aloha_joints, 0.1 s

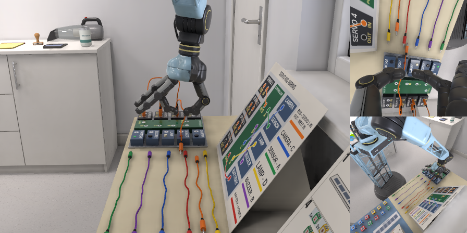R joints 22 68 46 98 123 -52 63, 688 124 103, -15 1 -99, -97 21 15, 13, tips 0 -20 158, 30 123 159, 0 17 160, -30 125 157. Torso joints 580. Base. Camera 339 -862 463, 30 89 -33, 95 -33 -2
[0.385, 1.185, 0.808, 1.708, 2.145, -0.900, 1.099, 0.09, 0.000, -0.020, 0.158, 0.030, 0.123, 0.159, 0.000, 0.017, 0.160, -0.030, 0.125, 0.157, 0.580, 0.000, 0.000, 0.000]

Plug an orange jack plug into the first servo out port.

[0.437, 1.238, 0.790, 1.718, 2.122, -0.855, 1.111, 0.09, 0.000, -0.020, 0.158, 0.030, 0.126, 0.155, 0.000, 0.017, 0.160, -0.030, 0.125, 0.156, 0.580, 0.000, 0.000, 0.000]
